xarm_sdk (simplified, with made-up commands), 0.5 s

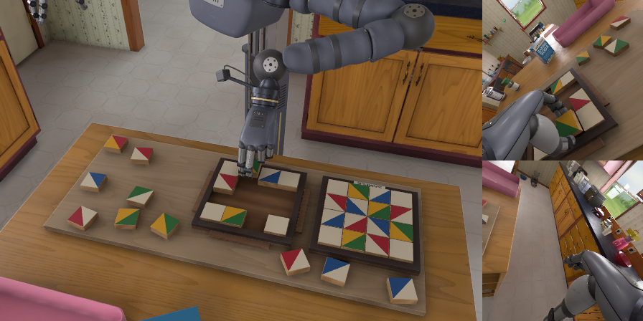R 484 -157 263, 0 0 -100, 100 0 0, 96, tips 15 -12 123, 21 106 124, 4 106 125, -13 107 122, -28 104 102. L 367 435 65, 0 1 -100, -84 -55 0, 41, tips 15 -18 125, 24 -74 126, 7 -74 125, -10 -43 56, -22 -41 51. Base. Camera 873 974 754, -49 -55 -68, -75 67 0
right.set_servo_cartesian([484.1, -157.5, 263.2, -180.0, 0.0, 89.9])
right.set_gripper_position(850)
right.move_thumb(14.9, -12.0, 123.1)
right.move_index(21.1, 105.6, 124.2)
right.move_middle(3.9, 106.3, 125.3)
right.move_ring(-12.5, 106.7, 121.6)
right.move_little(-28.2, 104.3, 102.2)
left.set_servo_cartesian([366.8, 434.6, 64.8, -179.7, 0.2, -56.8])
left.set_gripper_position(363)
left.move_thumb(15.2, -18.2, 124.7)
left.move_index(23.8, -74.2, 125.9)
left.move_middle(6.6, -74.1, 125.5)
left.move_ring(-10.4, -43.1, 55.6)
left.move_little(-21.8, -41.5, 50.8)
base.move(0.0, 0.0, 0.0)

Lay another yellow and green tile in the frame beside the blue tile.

left.set_servo_cartesian([369.1, 435.7, 53.6, -179.8, 2.2, -56.9])
left.set_gripper_position(234)
left.move_thumb(16.1, -25.8, 123.7)
left.move_index(23.8, -71.2, 124.9)
left.move_middle(6.6, -71.1, 124.5)
left.move_ring(-10.4, -42.1, 57.9)
left.move_little(-21.1, -40.5, 53.5)
